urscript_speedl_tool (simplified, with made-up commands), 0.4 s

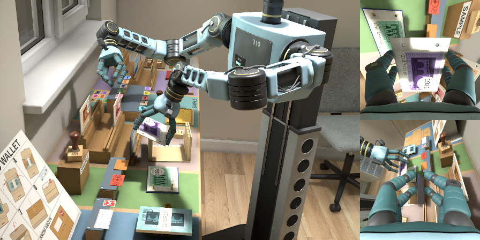R -207 522 1421, 20 54 -82, -92 38 2, 15, tips 19 -15 131, 19 16 131, -19 15 131, -19 -15 131. L -54 629 1242, -43 90 0, -90 -43 0, 97, tips 19 57 132, 19 -57 133, -19 -57 133, -19 57 133. Base. Camera 795, 2 42 90, 100 -6 0

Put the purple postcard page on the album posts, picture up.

right: speedl(in_tool([0.017, 0.162, -0.020, -0.40, 0.00, -0.55]), a=5)
right: rq_move(222)
right: set_thumb([0.000, 0.000, 0.000])
right: set_index([0.000, 0.000, 0.000])
right: set_middle([0.000, 0.000, 0.000])
right: set_ring([0.000, 0.000, 0.000])
left: speedl(in_tool([0.083, -0.096, 0.082, 0.68, 0.01, -0.05]), a=5)
left: rq_move(67)
left: set_thumb([0.000, 0.000, 0.000])
left: set_index([0.000, 0.000, 0.000])
left: set_middle([0.000, 0.000, 0.000])
left: set_ring([0.000, 0.000, 0.000])
set_base([0.000, 0.000, 0.000])
